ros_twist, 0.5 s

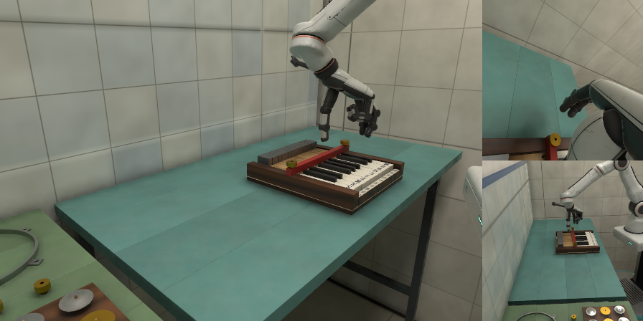R 471 -258 108, -3 -3 -100, -76 -65 4, 112, tips 21 2 177, 34 135 178, 9 135 178, -14 57 94, -30 56 85. Base. Camera 346 758 350, 39 -86 -31, -91 -41 -1

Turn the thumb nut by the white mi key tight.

twist: {linear: {x: -0.001, y: 0.000, z: -0.026}, angular: {x: 0.00, y: 0.00, z: 0.00}}
gripper: {position: 0.071}
thumb: {thumb_x: 0.000, thumb_y: 0.036, thumb_z: 0.000}
index: {index_x: 0.000, index_y: -0.037, index_z: 0.000}
middle: {middle_x: 0.000, middle_y: -0.040, middle_z: 0.000}
ring: {ring_x: 0.000, ring_y: 0.000, ring_z: 0.000}
little: {little_x: 0.000, little_y: 0.000, little_z: 0.000}
cmd_vel: {linear: {x: 0.000, y: 0.000}, angular: {z: 0.000}}
